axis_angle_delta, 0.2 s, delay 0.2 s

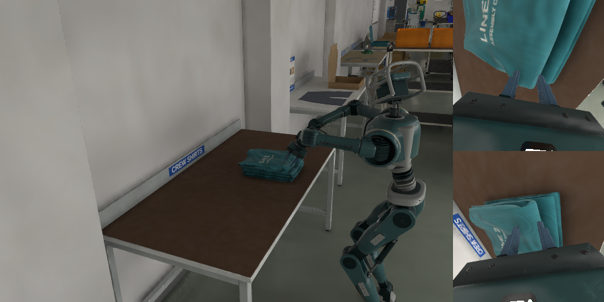R 585 -165 919, 50 6 -87, -86 -9 -50, 36. L 567 25 917, 50 6 -86, -86 -10 -50, 36. Base. Camera -196 1999 1829, 48 -80 -37, -87 -50 -5

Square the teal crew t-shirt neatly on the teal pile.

right position: -0.2 0.0 -2.3; rotation: -0.82 -0.57 0.01 0.3; gripper: 3.9
left position: -0.2 0.0 -2.3; gripper: 3.9
